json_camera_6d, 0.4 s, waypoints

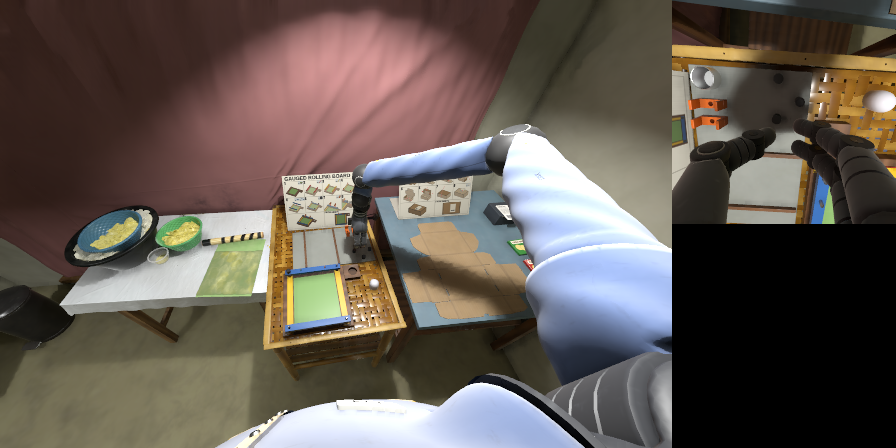R 100 79 1065, 0 69 72, 15 71 -68, 20, tips 0 -22 176, 15 21 178, -15 21 178. Base. Camera 935, 0 -70 -72
{"arm": {"position": [0.100, 0.079, 1.065], "rotation": [0.989, -0.106, 0.103, 0.148, 0.714, -0.684], "gripper": 0.020, "thumb": [0.000, -0.022, 0.176], "index": [0.015, 0.021, 0.178], "middle": [-0.015, 0.021, 0.178]}, "base": [0.000, 0.000, 0.000]}

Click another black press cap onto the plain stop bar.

{"arm": {"position": [0.167, 0.074, 1.100], "rotation": [0.989, -0.107, 0.102, 0.148, 0.716, -0.682], "gripper": 0.020, "thumb": [0.000, -0.022, 0.176], "index": [0.015, 0.021, 0.178], "middle": [-0.015, 0.021, 0.178]}, "base": [0.000, 0.000, 0.000]}
